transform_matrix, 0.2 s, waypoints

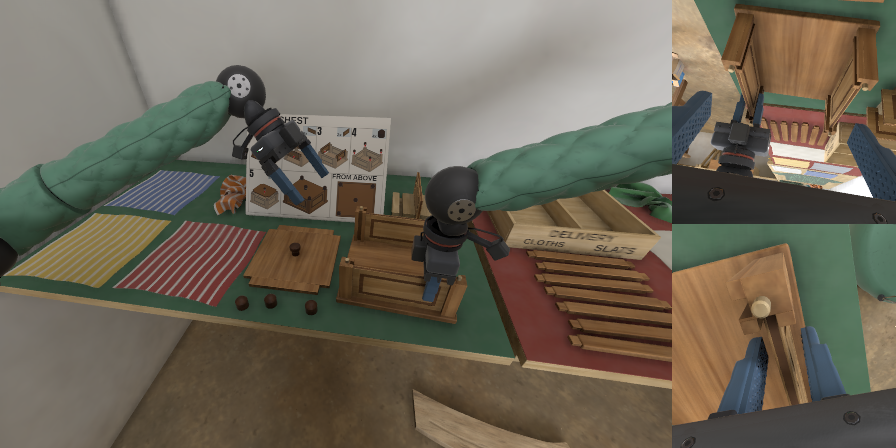R 488 -238 73, -1 0 -100, -94 34 1, 28. L 660 -25 224, -31 -55 -78, 88 -48 0, 110. Camera 148 -13 503, 79 -10 -60, -13 -99 0
right matrix: -0.340 -0.940 -0.006 0.488 -0.940 0.340 0.002 -0.238 0.000 0.006 -1.000 0.073; gripper: 0.028
left matrix: 0.373 0.876 -0.306 0.660 0.682 -0.482 -0.549 -0.025 -0.629 -0.004 -0.778 0.224; gripper: 0.110

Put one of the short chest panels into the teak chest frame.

right matrix: -0.339 -0.941 -0.005 0.488 -0.941 0.339 0.003 -0.238 -0.001 0.006 -1.000 0.073
left matrix: 0.373 0.876 -0.306 0.659 0.682 -0.483 -0.549 -0.025 -0.629 -0.004 -0.778 0.224
